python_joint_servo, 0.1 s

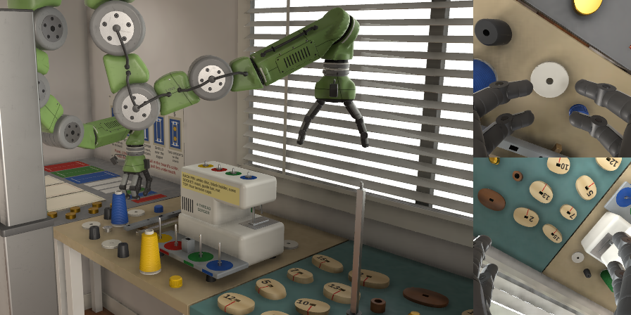R joints 36 12 87 19 110 160 -52, 475 -480 364, 0 0 -100, -59 81 0, 126, tips 18 -74 147, 18 74 147, -18 74 147, -18 -74 147. L joints 15 -21 52 62 142 114 -24, 431 292 59, -1 0 -100, 87 48 -1, 41, tips 18 31 139, 18 -27 134, -18 -27 134, -18 27 134. Torso joints 828. Base. Camera -571 -1255 606, 67 71 -22, 73 -69 1
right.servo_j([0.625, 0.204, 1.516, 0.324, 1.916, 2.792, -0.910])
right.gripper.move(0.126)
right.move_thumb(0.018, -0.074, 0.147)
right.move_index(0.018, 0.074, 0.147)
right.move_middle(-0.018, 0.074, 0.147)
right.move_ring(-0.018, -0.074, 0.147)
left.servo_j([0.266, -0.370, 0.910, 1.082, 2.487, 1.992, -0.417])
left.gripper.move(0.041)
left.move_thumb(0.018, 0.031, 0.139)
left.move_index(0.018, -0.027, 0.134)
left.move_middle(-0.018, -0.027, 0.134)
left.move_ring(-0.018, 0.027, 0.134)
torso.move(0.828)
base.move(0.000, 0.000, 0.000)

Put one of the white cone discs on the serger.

left.servo_j([0.277, -0.361, 0.876, 1.080, 2.514, 1.941, -0.392])
left.gripper.move(0.056)
left.move_thumb(0.018, 0.036, 0.136)
left.move_index(0.018, -0.036, 0.136)
left.move_middle(-0.018, -0.036, 0.136)
left.move_ring(-0.018, 0.036, 0.136)
